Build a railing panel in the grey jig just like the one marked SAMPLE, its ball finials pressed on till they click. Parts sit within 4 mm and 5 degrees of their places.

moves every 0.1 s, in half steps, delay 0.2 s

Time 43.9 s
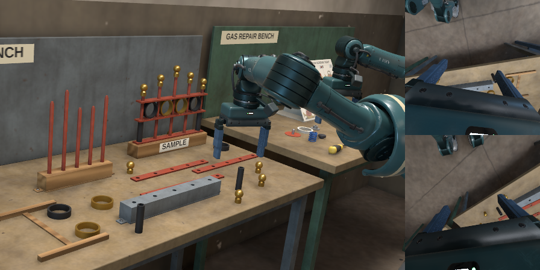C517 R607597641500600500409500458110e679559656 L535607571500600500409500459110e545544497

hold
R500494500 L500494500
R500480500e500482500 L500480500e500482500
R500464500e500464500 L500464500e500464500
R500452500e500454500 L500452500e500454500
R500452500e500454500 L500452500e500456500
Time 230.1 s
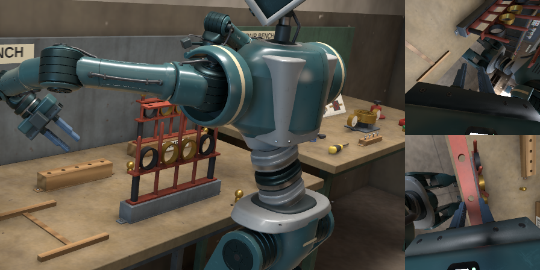C517 R508591629483597482426500567030e551564702 L431616585578562509562422508026e434557527

R504502498
hold
hold
hold
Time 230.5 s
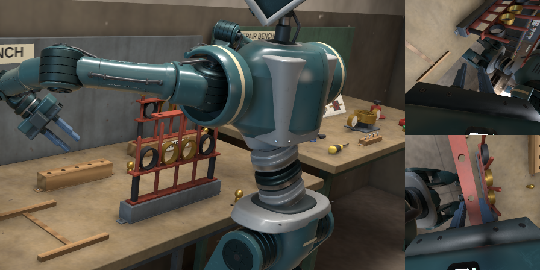C517 R511594628484597482426500567030e552565702 L431616585578562509562422508026e434557527

hold
R479498517
R457498536
R446500546498498501500
R448500545
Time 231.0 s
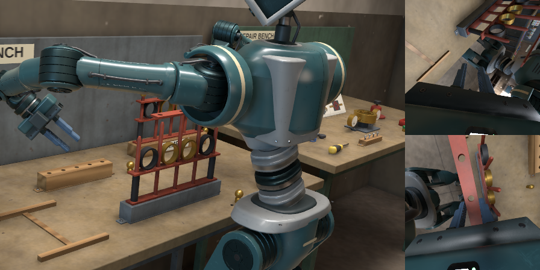C517 R508594630484597482426500567030e553565702 L431616585578562510562422508026e435557527

R463506533
R478512519
R490518507
R496522502
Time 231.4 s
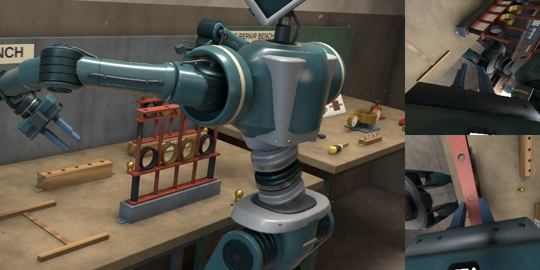C517 R499596639484597481425501566030e555568703 L431616585578562509562422508026e434557527

R500530500
R502534499
R502540499
R500544500
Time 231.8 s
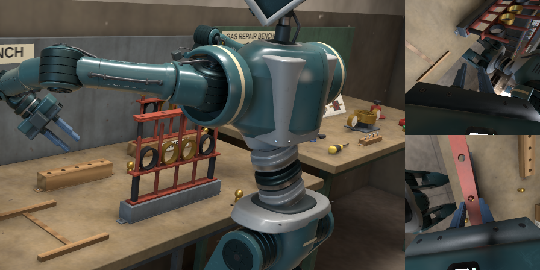C517 R498602640484597481425500567030e556571703 L431616585578562509562422508026e434557527

R500544500
R502544499
R502544499
R501544502501502502500
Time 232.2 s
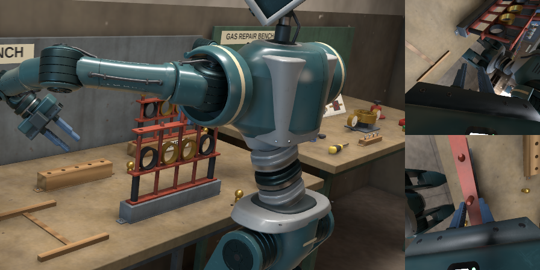C517 R498612639484597481425500567030e558577703 L431616585578562509562422508026e434557527

R500536500
R502522499
R500510500
R500504500
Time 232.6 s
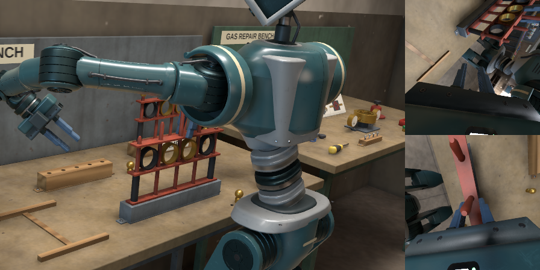C517 R499621640483597482426500567030e560581703 L431616585578562509562422508026e434557527

hold
hold
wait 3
R500500500500500500516
hold
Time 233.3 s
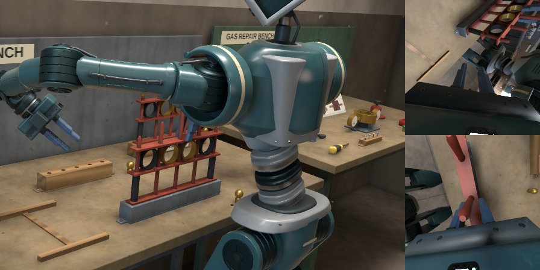C517 R499622640483597482426499567030e560582702 L431616585578562509562422508026e434557527

hold
hold
hold
hold
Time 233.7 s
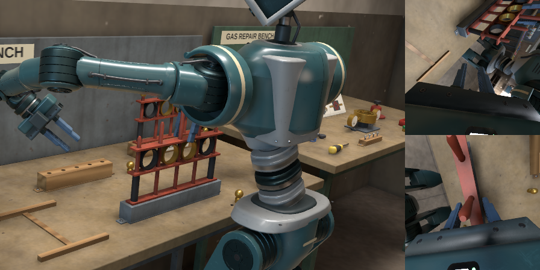C517 R499622640483597482426499567046e560582702 L431616585578562509562422508026e434557527

R501478502500500500504
R498456505
R490452525498504501500
R480466547498508501500
R468486573496510502500
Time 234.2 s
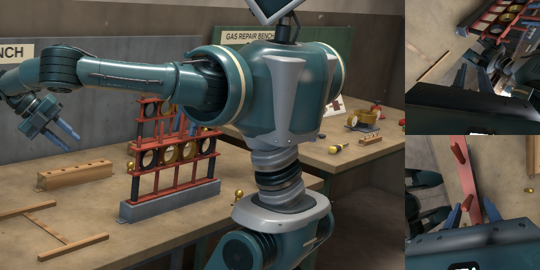C517 R498615642482597482427500568050e560578703 L431616585578562510562422508026e435557527

R457504587497512504500
R452522594497512504500
R451536592497512504500
R450546586497512504500
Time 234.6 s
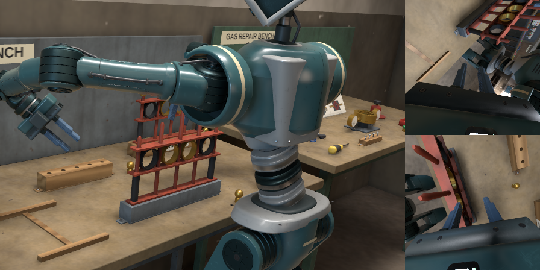C517 R490615659479596481433500574050e566578705 L431616585578562509562422508026e435557527

R448554581497510504500
R446562572497510504500
R445568566499510503500
R444574560500508504500
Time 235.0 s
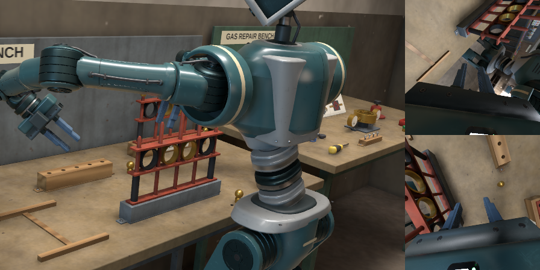C517 R480627677476595480439501579050e566582704 L431616585578562509562422508026e434557527

R445580555500508504500
R446584548499508503500
R447584541499508503500
R453576531
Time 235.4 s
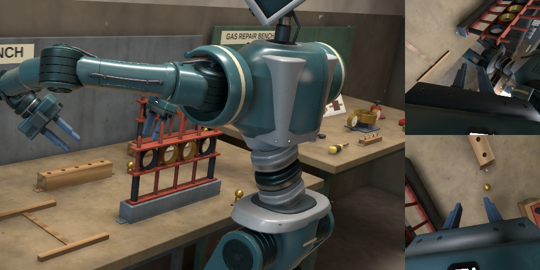C517 R468644690473594481443501582050e558588700 L431616585578562509562422508026e435557527

R462564523501504502500
R475540512
R487518504
hold
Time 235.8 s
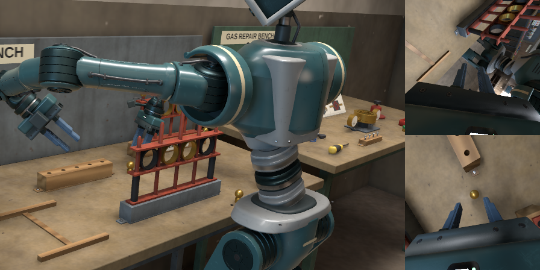C517 R461657695472594481446501584050e549592693 L431616585578562509562422508026e435557527

hold
hold
hold
hold
R494522496
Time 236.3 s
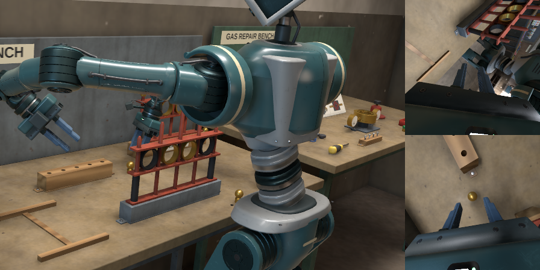C517 R460658695472594482446500584050e549593693 L431616585578562509562422508026e435557527

R487542491
R485550487
R487544491
R490538494
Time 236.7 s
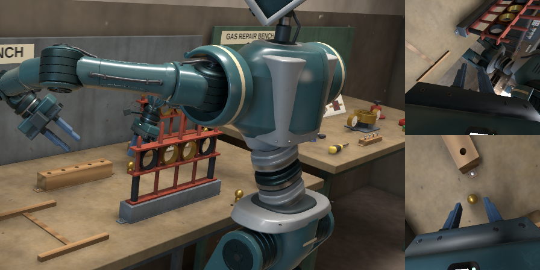C517 R458665694472594481446500584050e545595689 L431616585578562509562422508026e434557527

R491528495
R496514495
hold
hold
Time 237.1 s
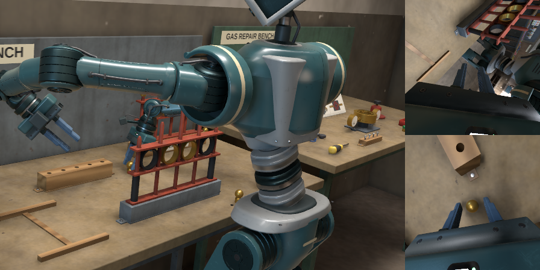C517 R457671692472594481446501584050e542597685 L431616585578562509562422508026e435557527

hold
R500500500500502500460
R500500500500502500460
R500500500500500500460
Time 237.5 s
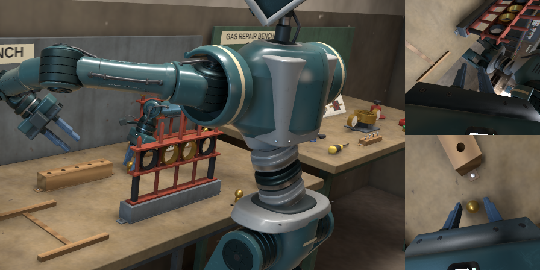C517 R457671692472594482446500584048e542597685 L431616585578562509562422508026e435557527

R500500500500500500461
hold
hold
hold
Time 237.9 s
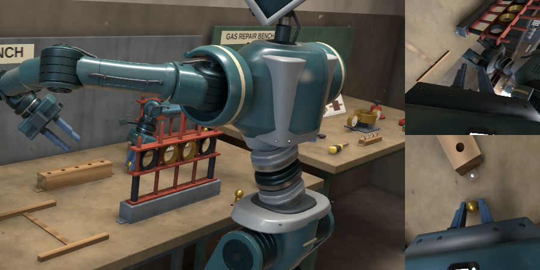C517 R457671693472594482447500585027e542597685 L431616585578562509562422508026e435557527

hold
R499474498
R499446494
R503424474
R508416452
R510416438
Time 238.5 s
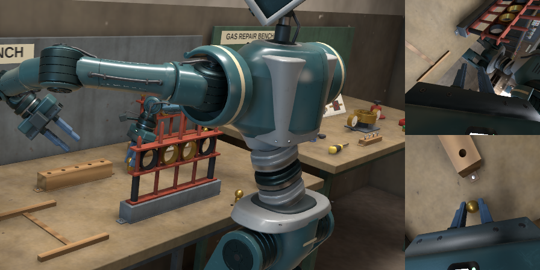C517 R456663692472594482447500585027e545594690 L431616585578562509562422508026e435557527

R510420429
R511424421
R512426419
R513430416
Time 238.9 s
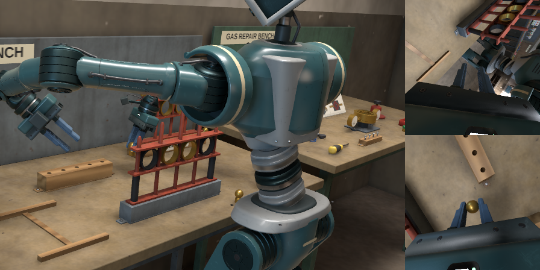C517 R458646678471594482447500585027e549589695 L431616585578562509562422508026e434557527

R514434413
R516436413
R515438411
R516438408
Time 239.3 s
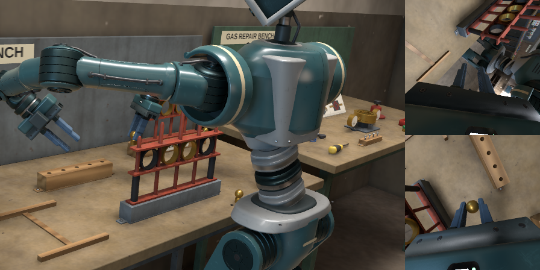C517 R460631660471594482447500585027e546584695 L431616585578562509562422508026e434557527

R518442407
R519446406
R522450407
R524452406
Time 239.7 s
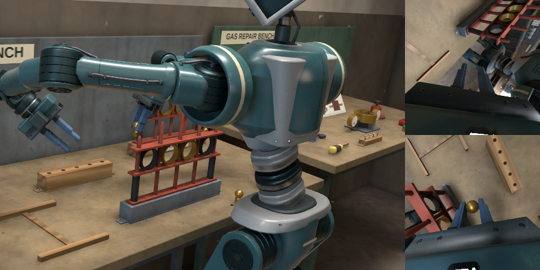C517 R463618640471594482447500585027e539579691 L431616585578562509562422508026e434557527

R526458406
R524466415
R522476434
R512486461
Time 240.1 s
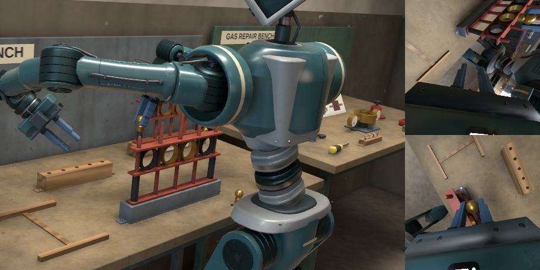C517 R468608619471594482447500585027e530575684 L431616585578562509562422508026e434557527

R506494484
R500498496
hold
hold
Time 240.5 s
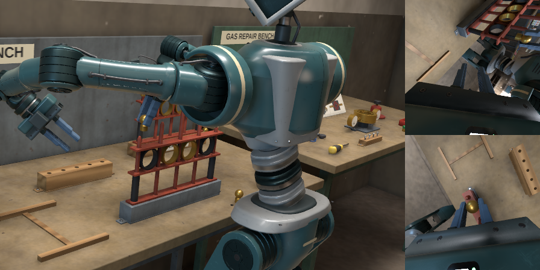C517 R470606612471594481447500585027e528574682 L431616585578562509562422508026e434557527

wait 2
R496502482
R493504466502500499500
R492512470
R495518485
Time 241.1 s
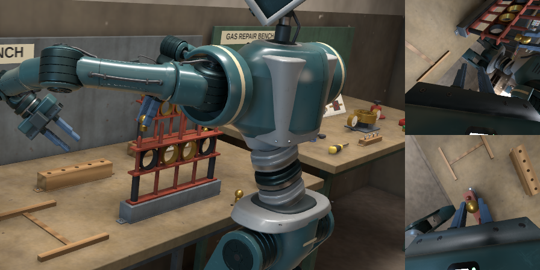C517 R470606610471594481447501585027e525574679 L431616586578562509562422508026e435557527

R499522494
R499522498
R500518500
R500514500
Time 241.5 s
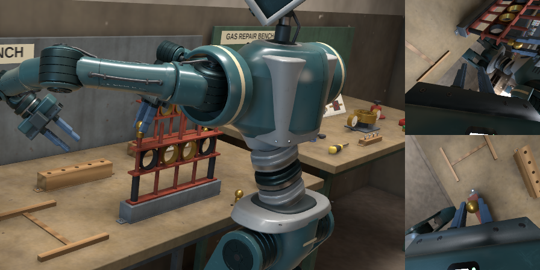C517 R469610606472594482447500585027e525576677 L431616585578562509562422508026e435557527

R500512500
R501516502
hold
hold
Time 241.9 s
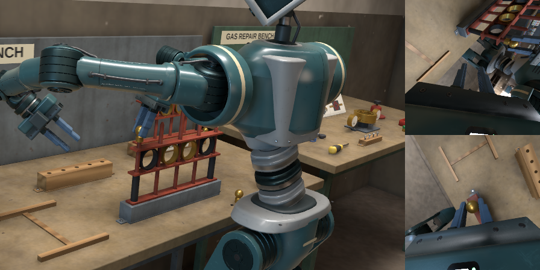C517 R468612606471594482447500585027e525577678 L431615585578562509562422508026e434557527

hold
R500506500
R502496499
R500486500
R500478500
